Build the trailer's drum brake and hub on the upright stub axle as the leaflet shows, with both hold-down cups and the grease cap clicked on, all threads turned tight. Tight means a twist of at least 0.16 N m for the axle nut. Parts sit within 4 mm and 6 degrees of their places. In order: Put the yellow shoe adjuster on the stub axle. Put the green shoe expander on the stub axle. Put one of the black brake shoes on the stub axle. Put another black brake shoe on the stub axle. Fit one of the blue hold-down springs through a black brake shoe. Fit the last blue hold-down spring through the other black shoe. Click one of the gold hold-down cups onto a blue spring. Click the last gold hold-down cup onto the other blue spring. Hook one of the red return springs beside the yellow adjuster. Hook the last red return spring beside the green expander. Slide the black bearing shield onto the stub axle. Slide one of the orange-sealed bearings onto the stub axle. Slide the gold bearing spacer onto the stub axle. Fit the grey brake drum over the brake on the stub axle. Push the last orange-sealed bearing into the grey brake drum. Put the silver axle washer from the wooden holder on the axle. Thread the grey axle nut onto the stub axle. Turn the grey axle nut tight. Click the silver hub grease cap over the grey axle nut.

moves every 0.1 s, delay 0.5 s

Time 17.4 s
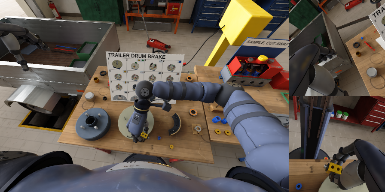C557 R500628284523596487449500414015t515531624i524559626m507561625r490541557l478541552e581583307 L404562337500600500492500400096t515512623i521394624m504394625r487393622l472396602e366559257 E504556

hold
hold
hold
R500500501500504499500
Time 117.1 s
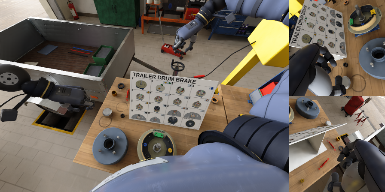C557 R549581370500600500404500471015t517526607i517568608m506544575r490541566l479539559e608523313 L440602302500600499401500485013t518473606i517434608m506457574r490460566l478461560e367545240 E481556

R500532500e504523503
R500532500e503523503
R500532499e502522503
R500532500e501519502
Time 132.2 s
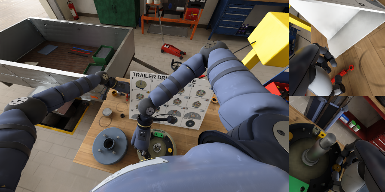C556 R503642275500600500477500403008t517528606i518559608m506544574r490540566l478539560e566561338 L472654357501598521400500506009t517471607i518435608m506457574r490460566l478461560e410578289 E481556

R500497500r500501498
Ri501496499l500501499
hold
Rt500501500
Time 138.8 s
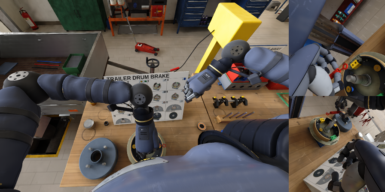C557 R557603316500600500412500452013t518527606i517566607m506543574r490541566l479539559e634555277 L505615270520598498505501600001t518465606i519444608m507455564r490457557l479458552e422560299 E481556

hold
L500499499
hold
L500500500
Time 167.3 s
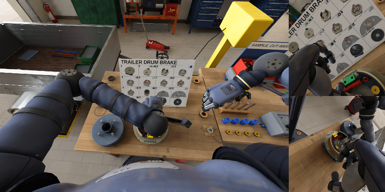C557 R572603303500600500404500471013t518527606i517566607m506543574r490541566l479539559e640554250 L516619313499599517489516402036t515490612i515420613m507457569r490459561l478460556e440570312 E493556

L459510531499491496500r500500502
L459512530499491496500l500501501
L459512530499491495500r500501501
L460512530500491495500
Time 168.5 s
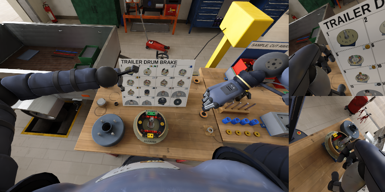C557 R572602303500600500404500471013t518527606i517566607m506543574r490541566l479539559e640554250 L471613350513598512530508405037t515489613i515417614m506457574r490460566l478461560e395564296 E493556

L475519541501493496500
L477521540501493497500
L479525539501493497500e518510512
L482530536501493496500e522512514
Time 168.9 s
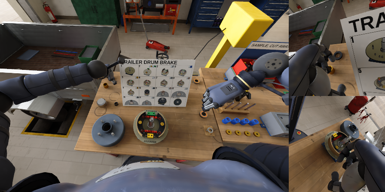C557 R572603303500600500404500471013t518527606i517566607m506543574r490541566l479539559e640554250 L456620366518597514542505409037t515489613i515417614m506457574r490460566l478461560e391566292 E493556

L485534533502493496500e525516513
L489539526502493497500
L492539518501494498500
L497533509501495498500
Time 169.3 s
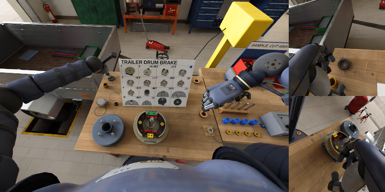C557 R572603303500600500404500471013t518527606i517566607m506543574r490541566l479539559e640554250 L445629384522596516552503415037t515489613i515417614m506457574r490460566l478461560e395571294 E493556

L500523503501497499500
L501511501
L501503500
hold
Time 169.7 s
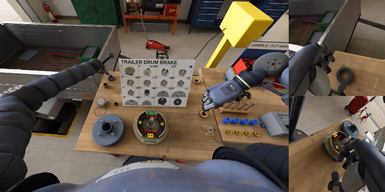C557 R572603303500600500404500471013t518527606i517566607m506543574r490541566l479539559e640554250 L438643398525595520561501420037t515489613i515417614m506457574r490460566l478461560e405577299 E493556

hold
L501505500
L501510500
L501513500
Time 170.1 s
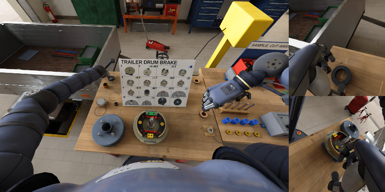C557 R572603303500600500404500471013t518527606i517566607m506543574r490541566l479539559e640554250 L436654401526594522564500423037t515489613i515417614m506457574r490460566l478461560e411583300 E493556

L500513500t501497496i501504494
L500511500t501495494i501505494
L500508500i501505495
L500505500t501496497i501505499
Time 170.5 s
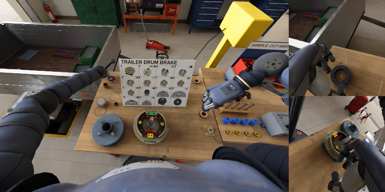C557 R572603303500600500404500471013t518527606i517566607m506543574r490541566l479539559e640554250 L437655401526594522564500423037t515489613i515417614m506457574r490460566l478461560e412583300 E493556

Lt501496499
Lt500498500i500502500
Lt499495499i500505498m500500498r500499498l501499498
Lt500491499i501508497m500500497r500500497
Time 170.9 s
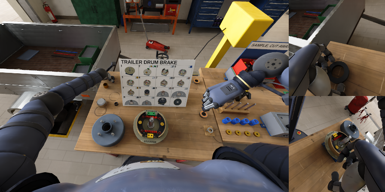C557 R572603303500600500404500471013t518527606i517566607m506543574r490541566l479539559e640554250 L437660401526594522564500423032t515486610i516421609m506457574r490460566l478461560e415586300 E493556

L499501500t500490498i501509497m500500497l501499497
Lt500489498i501510497m500500497r500500497
Rt500497504i499504506m500500504 Lm500500497r500500497l501500498
Rt500487514i500516516m499505523 Lm500500497l500500498
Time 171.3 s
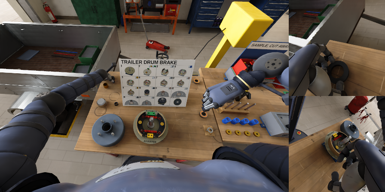C556 R572603303500600500404500471013t518527606i517566607m506543574r490541566l479539559e640554250 L437661401526594522564500423028t517484607i517424608m506457574r490460566l478461560e416586300 E493556

Rt500473518i501530517m498524543 Lm500500497r500500497l500500498
Rt499466512i506532510m498555545
Rt499473504i506522502m498553530 Lm500500497r500499497l500499498
Rt498485499i505510499m503542509
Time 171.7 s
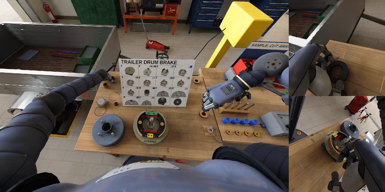C556 R572603303500600500404500471013t518527606i517566607m506543574r490541566l479539559e640554250 L437661401526594522564500423027t516482607i516424607m506457571r490460563l479460557e416586300 E493556

Li502511497m500500497r500499498l500499498
Ri501501500
R500500500500499500500t499504501i501496501m501496500 L500500500
R502500502500496500500t499511501i501488501m500488500 L500496500m500499499r499499499l500499498
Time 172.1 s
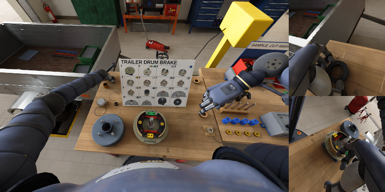C556 R572603303500600500404500471062t517503624i518595626m504564616r490541566l479539559e640554250 L437661401526594522564500423027t517482607i516424607m506456567r490460560l479460555e416586300 E493556

R504503504500491500500t499512501i500488500m500488500 L500490500500501500500
R510515508500485500500t500513500m500489500 L502483495500506500500e482488497
R517528512500482500500t500511500i500492499m500488500 L504478487500512500500r500499499
R520536514500481500500t500502500i500499500m500498500 L508475474500516500500
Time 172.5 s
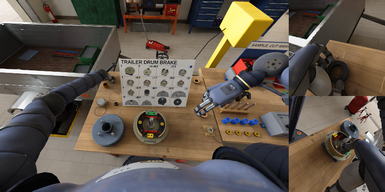C556 R572603303500600500404500471096t516488623i523605624m506606625r490541566l479539559e640554250 L437661401526594522564500423027t517482607i516424607m506456564r490459557l478459552e416586300 E493556

R520540515500480499500t500508500i500494500m500495499r500500498l500500499 L513474462500518499500
R521540516500479499500t500501500i500499500m500499500r500499500l500500501 L515475456500518499500e460484476
R521540517501478500500t500507500i500496500m500495500r500500499l500500499e489495536 L516478454500517500500e466484477
R522540517501478500500t500501500i500497500r500500501l500500501e488499535 L518481453500517500500e471486478
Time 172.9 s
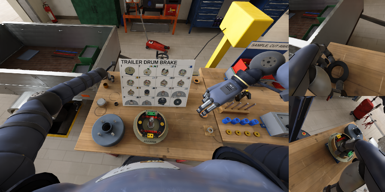C557 R575605305500600500409500458077t515501624i523592625m506593625r490541566l479539559e640553254 L437657400527594521561500421027t516482607i517424607m506456563r490458556l478458551e412584300 E493556

R522539517501479500500t500504500m500498500e487506533 L520482453500517500500e475488478
R520538515500480500500t501510499i500494500m500495499r500500498l500500498 L521482454500517499500e479488480
R517535513500481500500t500499500i500499500m500499500r499500500l501500500 L521483454499518499500e482488482
R511527509501485499500t500497500m500501500r500500501 L523484454499518500500e485488485
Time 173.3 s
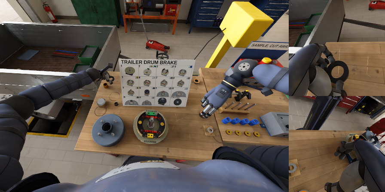C557 R584623312500600499426500433063t515509625i523587625m506586625r490540565l479539559e637551268 L442646385531594514540501408027t516482607i517424607m506455563r490457556l478458550e395578291 E493556

R505519504501490499500r500500501l500500501 L525484455500518500500e488487488
R502509501501495500500t500498500m500501500l500500501 L527484456500519500500e491488491
L529484458499520500500
R500500500500500500500 L533485460499521499500
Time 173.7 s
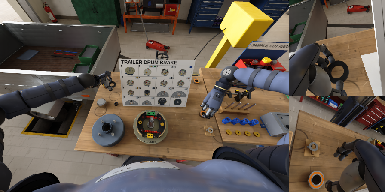C557 R593640319499600499451499413055t515513624i523583625m506583625r490540566l479539559e631552283 L451638364533594507516502401027t516482607i517424607m506455563r490457556l478458550e383572281 E493556

L535485462499521499500
L537486464499521500500
L539487466500521500500
L541488467500520500500e515492523
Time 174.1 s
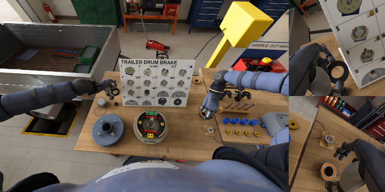C557 R597649321500600500466500406058t515510624i523583625m506583625r490540566l479539559e627555289 L461631344533594498489502401027t516482607i517424607m506455563r490457556l478458550e378567275 E493556

L543489468499520500500e520492528
L544490470499521500500
L544492472499521500500
L544497473500522500500
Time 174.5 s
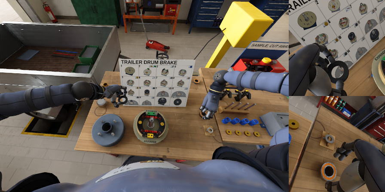C557 R596649321500600500466500406058t515510624i523583625m506583625r490540566l479539560e627555290 L476625327531594487458501409027t516482607i517424607m506455563r490457556l478458550e378564278 E493556

L540503476500522500500
L528508484500519499500
L515510492500514499500
L505507497500507500500
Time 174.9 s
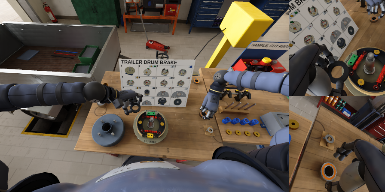C557 R596649321500600500466500406058t515510624i523583625m506583625r490540566l479539560e627555290 L494620312525594477432500427027t516482607i517424607m506455563r490457556l478458550e387562289 E493556

hold
hold
hold
hold
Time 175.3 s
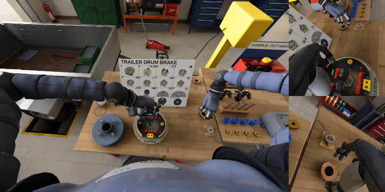C557 R596649321500600500466500406058t515510624i523583625m506583625r490540566l479539560e627555290 L510620302516594471412500452027t516482607i517424607m506455563r490457556l478458550e401562301 E493556

hold
L500501501495500501500
L500502501491500501500e506495504
L501504501493500501500
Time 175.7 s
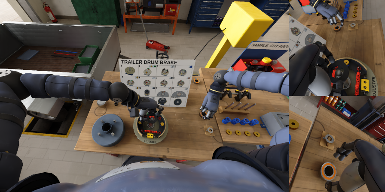C557 R596649321500600500466500406058t515510624i523583625m506583625r490540566l479539560e627555290 L512622301514594470410500457027t516482607i517424607m506455563r490457556l478458550e404562302 E493556

L500507501
L499512500
L499514500
L500517500
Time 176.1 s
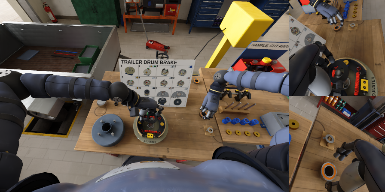C557 R596649321500600500466500406058t515510624i523583625m506583625r490540566l479539560e627555290 L512622301514593467410498457027t516482607i517424607m506455563r490457556l478458550e404562303 E493556

L500519500
L500520500
L500520499
L500520499
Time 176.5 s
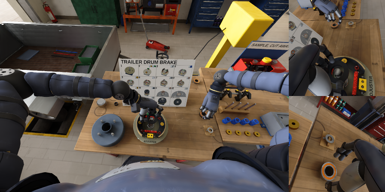C557 R596649321500600500466500406058t515510624i523583625m506583625r490540566l479539560e627555289 L512626301513591461410495457027t516482607i517424607m506455563r490457556l478458550e405563303 E493556

L500520500
L500518501
L500515500
L499509500
